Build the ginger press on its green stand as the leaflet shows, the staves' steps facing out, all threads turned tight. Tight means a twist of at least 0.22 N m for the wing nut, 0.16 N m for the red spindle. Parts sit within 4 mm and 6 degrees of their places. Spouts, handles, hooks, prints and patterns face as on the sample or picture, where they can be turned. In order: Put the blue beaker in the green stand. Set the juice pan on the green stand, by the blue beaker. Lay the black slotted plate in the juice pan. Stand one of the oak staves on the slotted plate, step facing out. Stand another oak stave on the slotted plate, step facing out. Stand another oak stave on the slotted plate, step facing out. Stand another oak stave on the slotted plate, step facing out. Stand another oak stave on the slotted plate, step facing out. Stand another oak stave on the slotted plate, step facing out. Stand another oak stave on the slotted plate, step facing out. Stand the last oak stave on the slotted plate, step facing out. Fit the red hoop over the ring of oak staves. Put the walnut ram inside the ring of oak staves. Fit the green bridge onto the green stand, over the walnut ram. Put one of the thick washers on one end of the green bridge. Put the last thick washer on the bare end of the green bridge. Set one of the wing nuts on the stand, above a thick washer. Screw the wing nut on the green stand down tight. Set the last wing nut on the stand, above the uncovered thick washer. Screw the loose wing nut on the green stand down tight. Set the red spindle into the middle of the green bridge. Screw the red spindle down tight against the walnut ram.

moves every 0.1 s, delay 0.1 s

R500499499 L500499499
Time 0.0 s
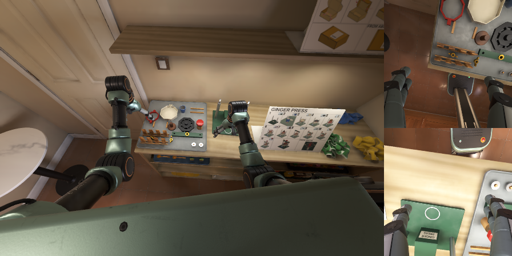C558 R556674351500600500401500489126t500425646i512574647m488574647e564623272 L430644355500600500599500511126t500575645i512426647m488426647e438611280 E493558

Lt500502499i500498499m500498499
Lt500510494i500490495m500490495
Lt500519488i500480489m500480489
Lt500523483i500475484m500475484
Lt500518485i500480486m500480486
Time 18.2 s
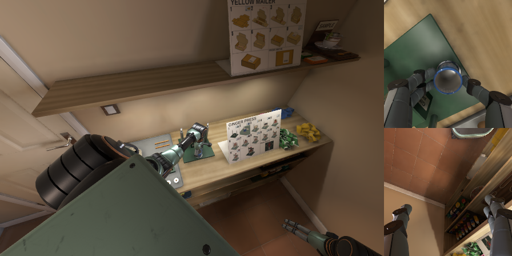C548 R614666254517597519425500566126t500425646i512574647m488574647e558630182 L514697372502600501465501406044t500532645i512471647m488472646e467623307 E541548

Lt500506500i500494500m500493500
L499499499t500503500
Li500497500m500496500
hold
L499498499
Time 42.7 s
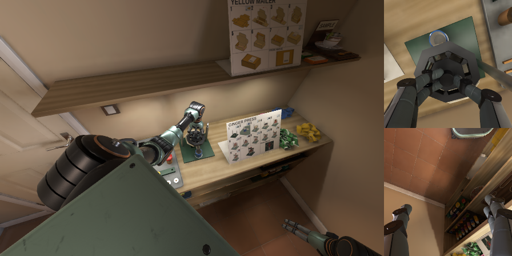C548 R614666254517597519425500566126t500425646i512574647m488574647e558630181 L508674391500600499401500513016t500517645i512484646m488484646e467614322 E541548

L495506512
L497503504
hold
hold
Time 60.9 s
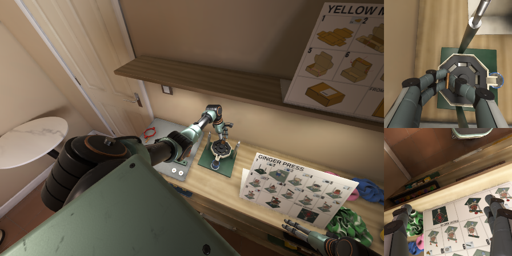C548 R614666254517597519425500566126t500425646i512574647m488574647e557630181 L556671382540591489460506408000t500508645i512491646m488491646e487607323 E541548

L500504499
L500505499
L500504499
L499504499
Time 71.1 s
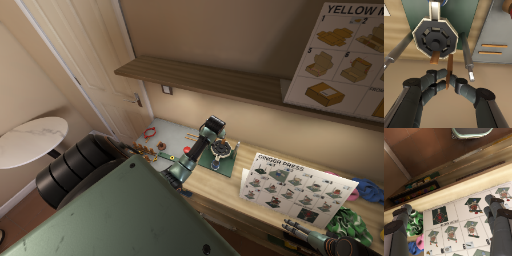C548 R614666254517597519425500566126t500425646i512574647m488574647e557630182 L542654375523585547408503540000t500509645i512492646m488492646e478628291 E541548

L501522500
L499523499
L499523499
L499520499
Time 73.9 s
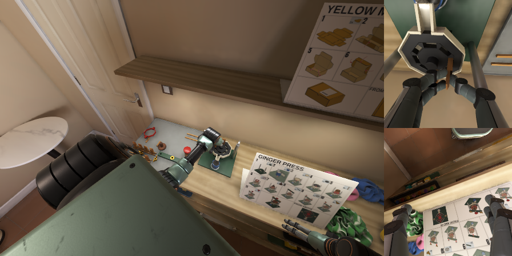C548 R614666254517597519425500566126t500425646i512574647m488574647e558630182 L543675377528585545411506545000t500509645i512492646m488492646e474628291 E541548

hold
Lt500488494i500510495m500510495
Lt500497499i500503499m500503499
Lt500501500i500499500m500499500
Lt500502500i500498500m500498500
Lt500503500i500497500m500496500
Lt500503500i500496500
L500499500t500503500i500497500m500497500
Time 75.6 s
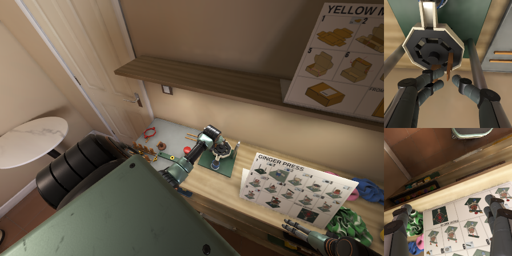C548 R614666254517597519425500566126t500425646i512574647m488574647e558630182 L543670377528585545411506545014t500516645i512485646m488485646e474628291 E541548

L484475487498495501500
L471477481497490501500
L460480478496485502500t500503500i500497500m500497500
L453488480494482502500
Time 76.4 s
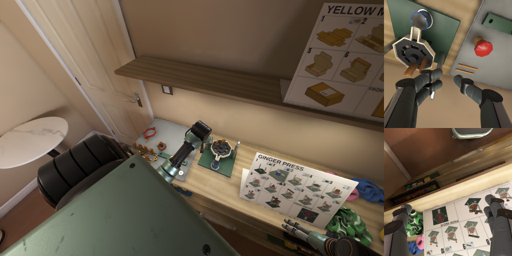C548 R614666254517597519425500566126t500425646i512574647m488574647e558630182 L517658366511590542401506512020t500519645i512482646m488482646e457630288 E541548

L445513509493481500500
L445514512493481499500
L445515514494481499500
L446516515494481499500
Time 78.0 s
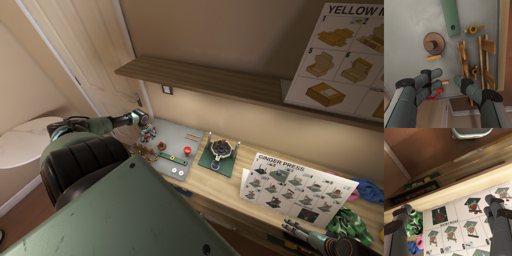C548 R614666254517597519425500566126t500425646i512574647m488574647e558630182 L426679387497600509441505419020t500519645i512482646m488482647e402581317 E541548

L444497501498485496500
L453504500498488496500
L464511499499491497500
L480516499499495499500
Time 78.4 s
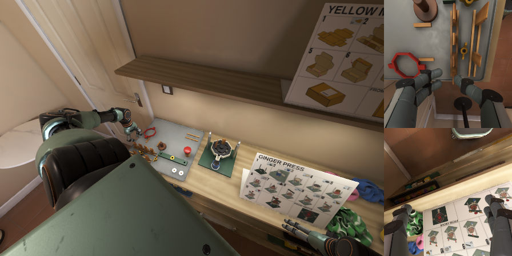C548 R614666254517597519425500566126t500425646i512574647m488574647e558630182 L403679388501600506459506409020t500519645i512482646m488482647e401576319 E541548

L493514499500498500500
L500509498500499500500
hold
hold
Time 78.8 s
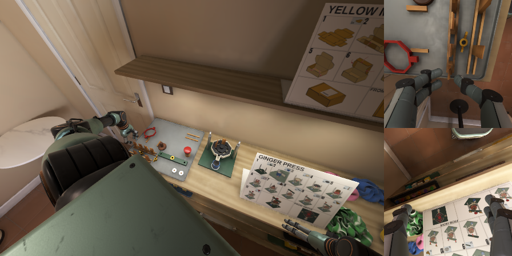C548 R614666254517597519425500566126t500425646i512574647m488574647e559630181 L398685388503600505464506407020t500519645i512482646m488482647e404585317 E541548

hold
hold
hold
L501498498
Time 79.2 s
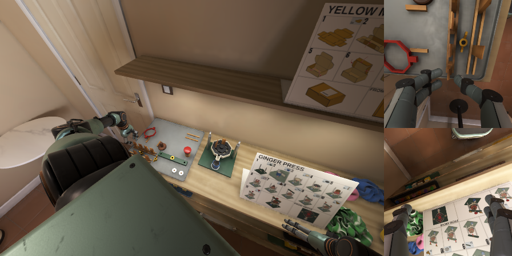C548 R614666254517597519425500566126t500425646i512574647m488574647e558630182 L398685388502600505464505407020t500519645i512482646m488482647e404586317 E541548

hold
hold
hold
L500503499
L499508499
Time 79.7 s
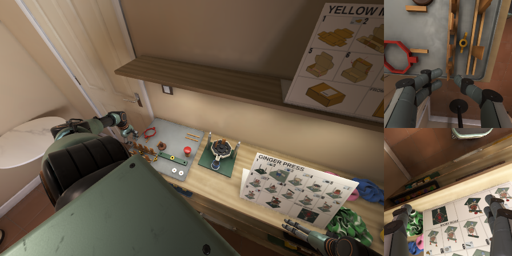C548 R614666254517597519425500566126t500425646i512574647m488574647e558630182 L398685388502600505464505407020t500519645i512482646m488482647e404585317 E541548

L500512499
L500512499t500496500i500504500m500504500
L500511498i500505500m500505500
L500509498t500496500
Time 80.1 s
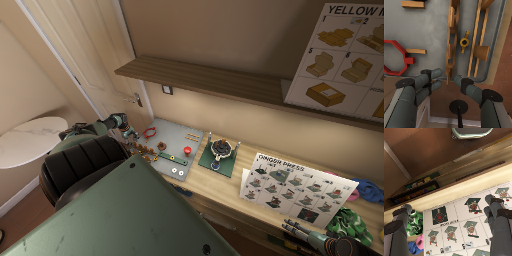C548 R614666254517597519425500566126t500425646i512574647m488574647e558630182 L398689388503600505464505407019t500519645i512483646m488482647e408591318 E541548

L500504499t500496500i500505500m500505500
Lt500496500i500505500m500505500
Lt500496500i500505500m500505500
Lt500496500i500505500m500505500
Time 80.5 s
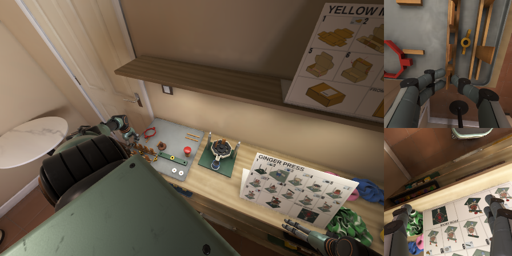C548 R614666254517597519425500566126t500425646i512574647m488574647e558630182 L398692388502600505464505407008t500513645i512488647m488488647e410593318 E541548

Lt500496500i500505500m500505500
Lt500499500i500501500m500501500
Lt500492496i500506497m500506497
Lt500484492i500512494m500512494
L500498498t500479489i500516492m500516492
L500491498
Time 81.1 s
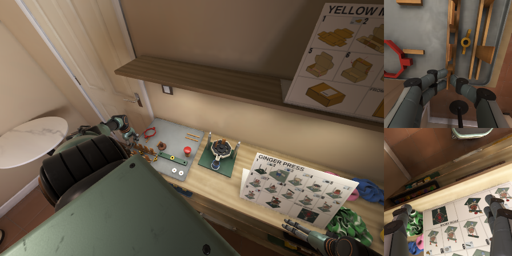C548 R614666254517597519425500566126t500425646i512574647m488574647e558630182 L398692388502600505464505407001t500510645i512492646m488492646e410593318 E541548

L501482499i500516492m500516492
L506475503500499500500
L513472509500497500500
L525472519500494500500
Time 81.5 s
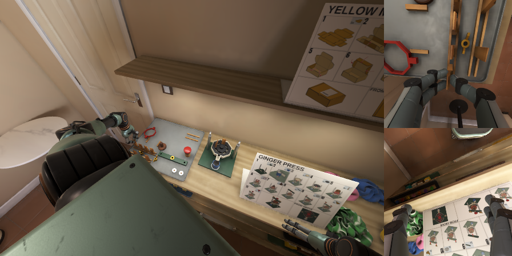C548 R614666254517597519425500566126t500425646i512574647m488574647e559630182 L400685389502600505465505407000t500510645i512492646m488492646e406588318 E541548

L535475527500492500500
L544479531500490500500
L548482529500489500500
L551485517500490500500
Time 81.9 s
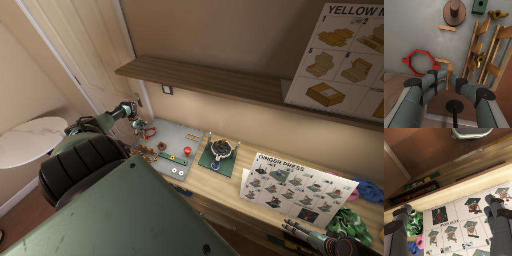C548 R614666254517597519425500566126t500425646i512574647m488574647e558630182 L414676401501600505476505403000t500510645i512492646m488492646e410588322 E541548

L555485507500491500500
L555486495500492500500
L556486489501492500500
L556488483501492500500
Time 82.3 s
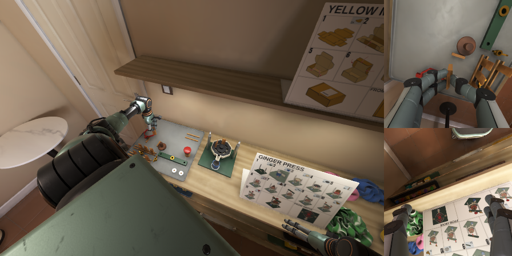C548 R614666254517597519425500566126t500425646i512574647m488574647e558630181 L437670403500600505489505401000t500510645i512492646m488492646e417593325 E541548

L555489480500493499500
L554489478500494499500
L552489477500494500500
L553489474500494500500
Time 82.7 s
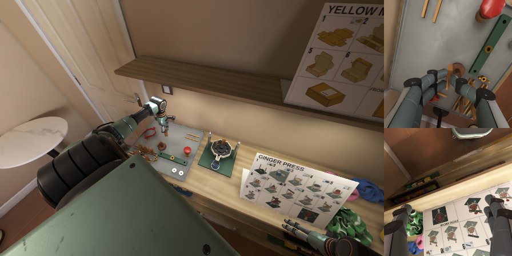C548 R614666254517597519425500566126t500425646i512574647m488574647e558630182 L459666396500600506499506400000t500510645i512492646m488492646e421599323 E541548

L552489473500494499500
L553489473500495499500
L553489473499495500500
L553489474499494500500
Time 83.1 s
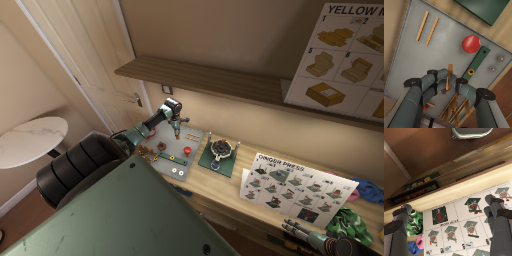C548 R614666254517597519425500566126t500425646i512574647m488574647e558630182 L481662385500600506507506400000t500510645i512492646m488492646e430608320 E541548

L553490475500494500500
L554490475500494500500
L553490476500495500500
L553491477500495500500
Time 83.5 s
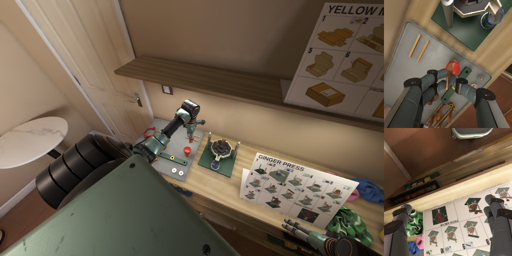C548 R614666254517597519425500566126t500425646i512574647m488574647e558630182 L503658375499600505515505401000t500510645i512492646m488492646e450619315 E541548

L554491479500494500500
L555491481500493500500
L556491484500493500500
L556492488500494500500
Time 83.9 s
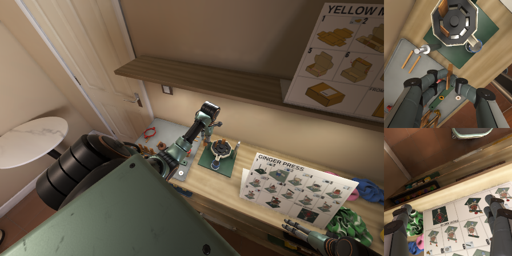C548 R614666254517597519425500566126t500425646i512574647m488574647e558630182 L526655367499600505524505403000t500510645i512492646m488492646e474622308 E541548

L555493492500494499500
L552497495500494499500
L546501497500494500500
L532506500500496500500
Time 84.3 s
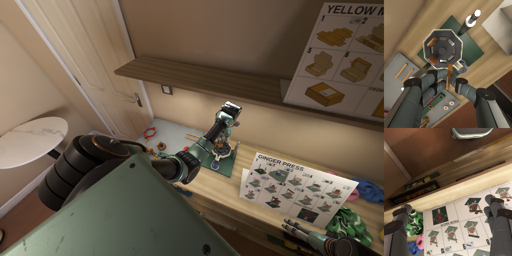C548 R614666254517597519425500566126t500425646i512574647m488574647e557630182 L548654365498600505533505406000t500510645i512492646m488492646e495616305 E541548

L518510502501498499500
L507516501
L500519500
L498522500
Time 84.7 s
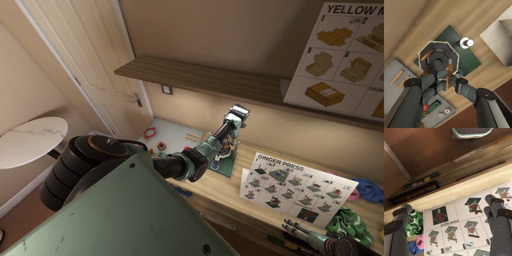C548 R614666254517597519425500566126t500425646i512574647m488574647e557630181 L555659365498600505535505407000t500510645i512492646m488492646e501612306 E541548

L498523500
L499521499
L499516499
L499509499
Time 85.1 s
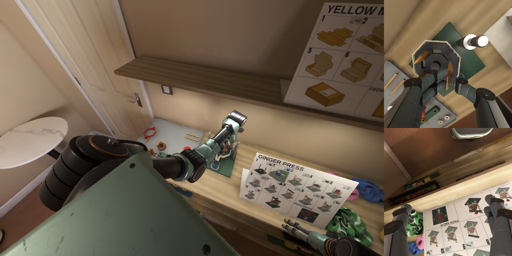C548 R614666254517597519425500566126t500425646i512574647m488574647e557630181 L556668365498600505535505407000t500510645i512492646m488492646e500613305 E541548

hold
hold
L499499500
hold
hold
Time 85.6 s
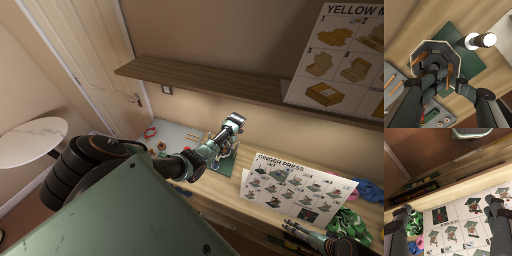C548 R614666254517597519425500566126t500425646i512574647m488574647e557630182 L555670365499600505535505407000t500510645i512492646m488492646e500613305 E541548

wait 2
L498499499
hold
L498499500
hold
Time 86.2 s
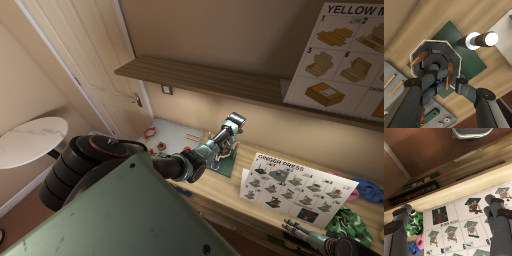C548 R614666254517597519425500566126t500425646i512574647m488574647e557630182 L555670365499600505535505407000t500510645i512492646m488492646e500613305 E541548

hold
L499499499
L499500499
L500502498501500501500
L500504498
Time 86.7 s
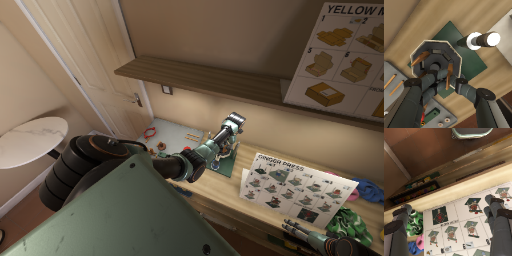C548 R614666254517597519425500566126t500425646i512574647m488574647e557630181 L555670365498600505535506407000t500510645i512492646m488492646e500613305 E541548

L500505499
L499505500
L499505500
L498505499
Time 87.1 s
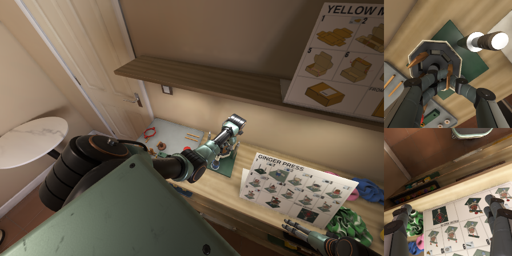C548 R614666254517597519425500566126t500425646i512574647m488574647e557630182 L555672365498600506535506407000t500510645i512492646m488492646e500613305 E541548

L498505499
L499504499
L499502499
hold
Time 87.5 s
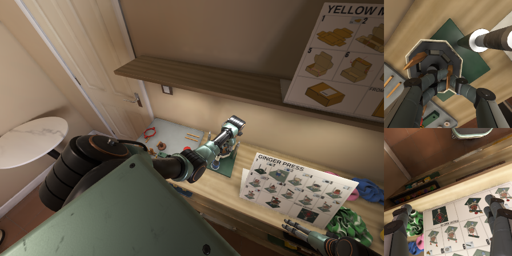C548 R614666254517597519425500566126t500425646i512574647m488574647e557630181 L555675365498600506535506407000t500510645i512492646m488492646e500613305 E541548

hold
Lt500482490i500515493m500515493
L499499500t500491496i500507497m500507497
Lt500501500i500499500m500499500
Lt500502500i500498500m500498500
Lt500503500i500497500m500497500
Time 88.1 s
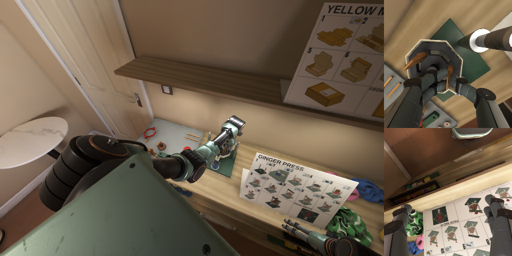C548 R614666254517597519425500566126t500425646i512574647m488574647e557630182 L555675365498600506535506407003t500511645i512491647m488491647e500613305 E541548

Lt500503500i500497500m500497500
Lt500503500i500497500m500497500
L499499499i500496500m500496500
hold
Lt500501500
hold
L499494499
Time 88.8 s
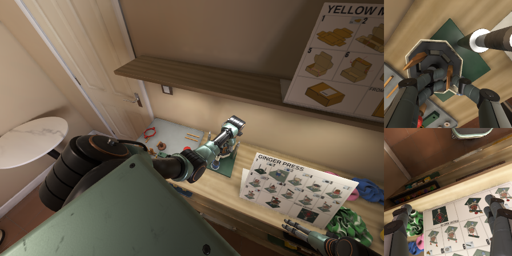C548 R614666254517597519425500566126t500425646i512574647m488574647e557630182 L555675365498600506535507407013t500515645i512486647m488486647e500613305 E541548

L499486499t500501500i500499500m500499500
L498478499500499500500t500504500i500497500m500497500
L497472499
L489471499500495500500
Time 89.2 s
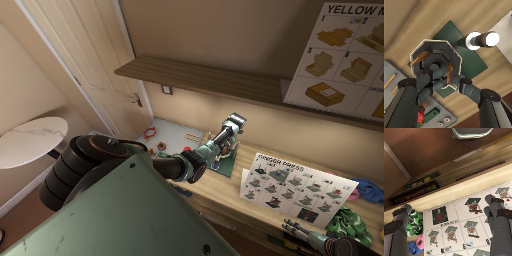C548 R614666254517597519425500566126t500425646i512574647m488574647e557630181 L555669365498600506536506407016t500517645i512484647m488484647e500613305 E541548

L477472500500489501500
L467480502499484502500i500499500m500499500
L463487503499481502500
L461494504499480501500
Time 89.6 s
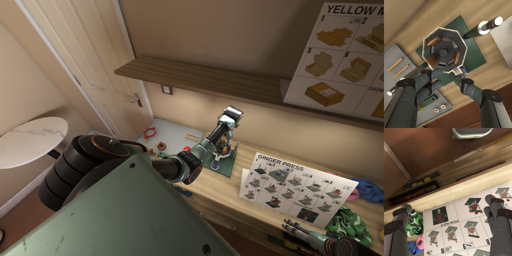C548 R614666254517597519425500566126t500425646i512574647m488574647e557630182 L545659366495600505551507414020t500519645i512482647m488482647e496616305 E541548

L460499503498480501500
L461501504498481501500
L461502505499480502500
L460503505499480502500
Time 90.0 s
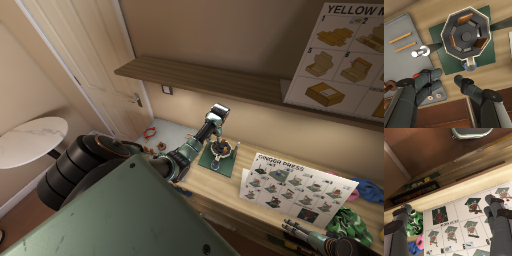C548 R614666254517597519425500566126t500425646i512574647m488574647e558630181 L529659367493600502573506432020t500519645i512482647m488482647e485619307 E541548

L460504505498480501500
L458504506498480501500
L458505507498481501500
L457506508498481500500
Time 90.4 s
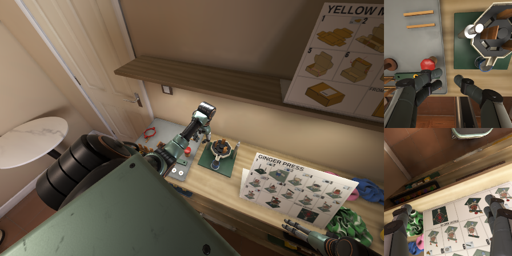C548 R614666254517597519425500566126t500425646i512574647m488574647e558630181 L513661370491600497589507455020t500519645i512482647m488482647e471621311 E541548

L456506510499480500500
L455507510499480500500
L454508510498480500500
L453509511498479500500
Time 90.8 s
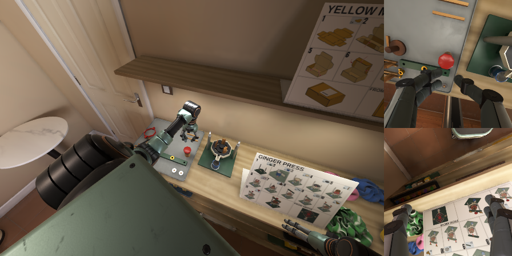C548 R614666254517597519425500566126t500425646i512574647m488574647e558630181 L495664374493599493598506482020t500519645i512482647m488482647e453619316 E541548

L453509512498480500500
L453509512498480500500
L455508510498480500500
L456507508499480500500
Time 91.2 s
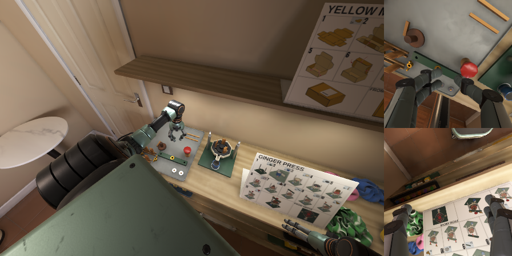C548 R614666254517597519425500566126t500425646i512574647m488574647e558630181 L476668379496599488599506511020t500519645i512482647m488482647e436611319 E541548

L458507506499481500500
L459507505499480500500
L460506503498480499500
L461505502498480499500
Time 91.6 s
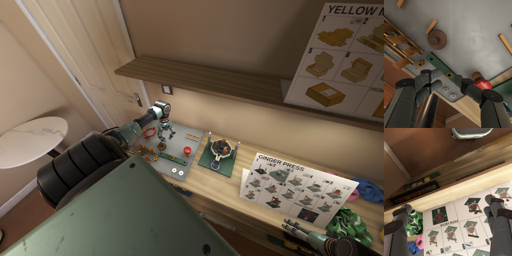C548 R614666254517597519425500566126t500425646i512574647m488574647e558630182 L459671382500599485592506539020t500519645i512482647m488482647e424603321 E541548

L462505500499480499500
L464505498499480499500
L466504497499481499500
L467503496499481499500
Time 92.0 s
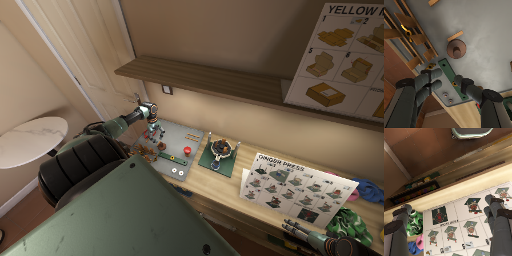C548 R614666254517597519425500566126t500425646i512574647m488574647e558630182 L444674382506598483578506563020t500519645i512482647m488482647e414595320 E541548

L466504495499480499500
L466505494499480499500
L467507495499480499500
L470510495500481499500
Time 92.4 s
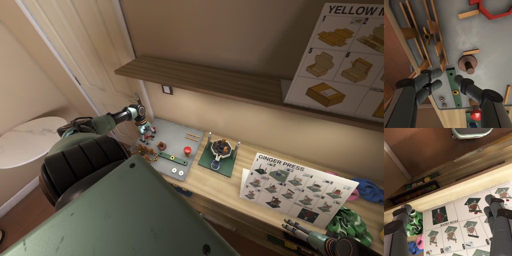C548 R614666254517597519425500566126t500425646i512574647m488574647e558630182 L430676381512598484557506582020t500519645i512482647m488482647e407587320 E541548

L473514495500483498500
L480515496500489499500
L489516497500494499500
L496512498500497500500
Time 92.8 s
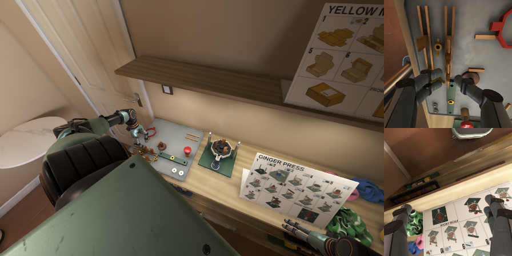C548 R614666254517597519425500566126t500425646i512574647m488574647e558630182 L420682380517598487539505592020t500519645i512482647m488482647e405586318 E541548

hold
hold
hold
hold
hold
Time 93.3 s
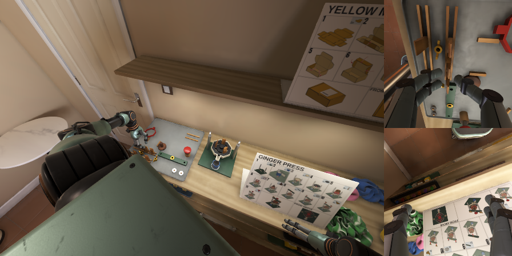C548 R614666254517597519425500566126t500425646i512574647m488574647e558630182 L420685380517598487537506593020t500519645i512482647m488482647e407589317 E541548

hold
L501499498
hold
hold
hold
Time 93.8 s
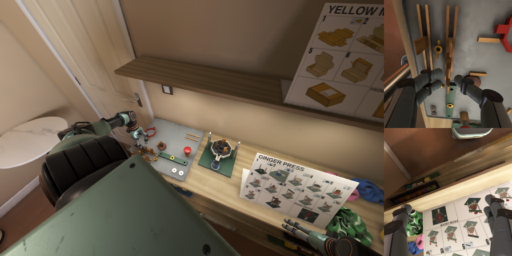C548 R614666254517597519425500566126t500425646i512574647m488574647e558630182 L420685380517598487537506593020t500519645i512482647m488482647e406589317 E541548

L500503499
L501508499
L501512499
L501513499t500496500i500504500m500504500
L500511498i500505500m500505500
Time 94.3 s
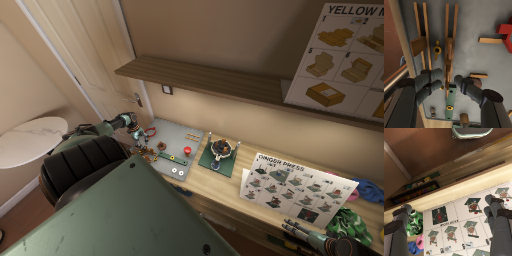C548 R614666254517597519425500566126t500425646i512574647m488574647e558630182 L420688380518598487537506593020t500519645i512482647m488482647e409593317 E541548

L500508498t500496500i500505500m500505500
L500504498t500496500i500505500m500505500
Lt500496500i500505500m500505500
Lt500496500i500505500m500505500
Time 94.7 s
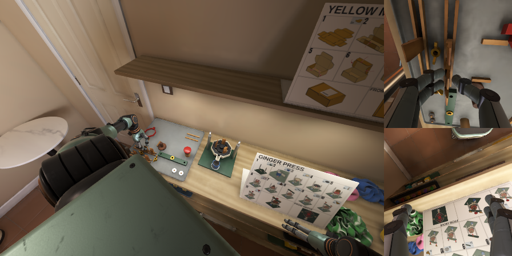C548 R614666254517597519425500566126t500425646i512574647m488574647e558630182 L420692380517598487537506593011t500515645i512487647m488487647e412596318 E541548

Lt500496500i500505500m500505500
Lt500496500i500505500m500505500
Lt500497499i500503499m500503499
Lt500489495i500508496m500508496
